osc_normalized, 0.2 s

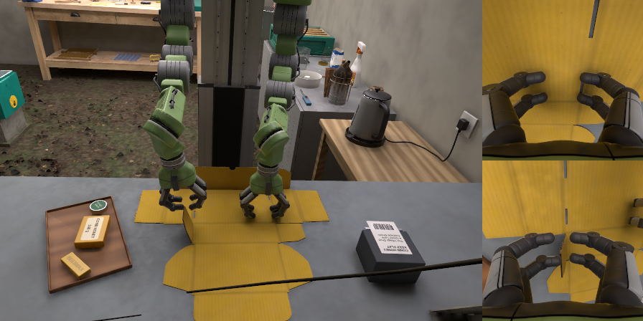R 632 -142 65, -7 17 -98, 1 98 17, 20, tips 18 -18 130, 18 18 130, -18 18 131, -18 -10 125. L 595 81 2, 7 0 -100, 0 100 0, 46, tips 18 31 131, 18 -31 130, -18 -31 131, -18 31 131. Base. Camera 1347 -79 674, -84 9 -54, 7 100 6

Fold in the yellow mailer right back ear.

[0.001, 0.096, 0.029, 0.000, 0.000, 0.000, 0.68, 0.000, 0.000, 0.000, 0.000, 0.000, 0.000, 0.000, 0.000, 0.000, 0.000, -0.010, 0.011, 0.001, 0.002, -0.001, 0.000, 0.000, 0.000, -0.23, 0.000, 0.000, 0.000, 0.000, 0.000, 0.000, 0.000, 0.000, 0.000, 0.000, 0.000, 0.000, 0.000, 0.000, 0.001]
